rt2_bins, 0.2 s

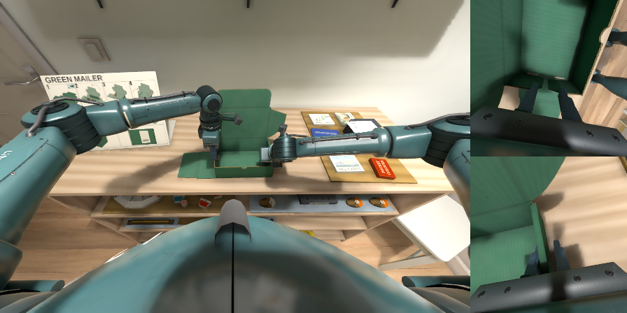R 509 -146 32, 56 -4 -83, 0 -100 4, 21. L 499 69 79, -4 0 -100, -100 5 4, 40. Base. Head -1 49. Camera 104 -1 513, 65 -1 -76, -1 -100 0

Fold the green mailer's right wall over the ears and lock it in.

0 127 125 128 110 126 117 191 128 128 128 128 128 128 160 128 128 128 128 128
